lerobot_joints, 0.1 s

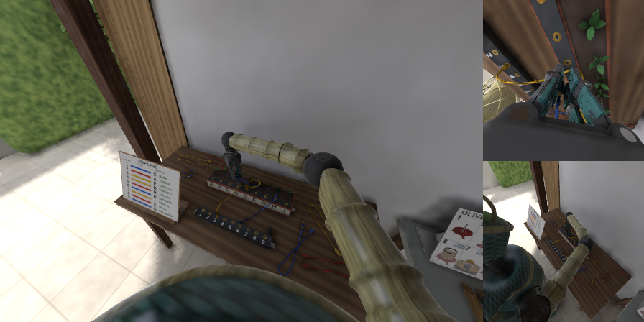R joints 85 -14 75 57 -81 -93 -161, 708 310 160, -19 -24 -95, 78 -62 0, 12. Torso joints 803. Base. Head 23 42. Camera 128 33 859, 69 29 -67, 39 -92 0
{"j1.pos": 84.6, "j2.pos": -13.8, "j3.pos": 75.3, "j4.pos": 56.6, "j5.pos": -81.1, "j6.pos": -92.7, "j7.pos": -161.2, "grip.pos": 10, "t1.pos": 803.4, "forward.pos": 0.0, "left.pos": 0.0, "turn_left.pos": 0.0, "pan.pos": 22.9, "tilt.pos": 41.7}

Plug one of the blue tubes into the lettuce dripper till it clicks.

{"j1.pos": 84.3, "j2.pos": -15.2, "j3.pos": 75.2, "j4.pos": 53.7, "j5.pos": -80.7, "j6.pos": -93.3, "j7.pos": -162.8, "grip.pos": 0, "t1.pos": 803.3, "forward.pos": 0.2, "left.pos": 0.0, "turn_left.pos": 0.0, "pan.pos": 22.9, "tilt.pos": 41.7}
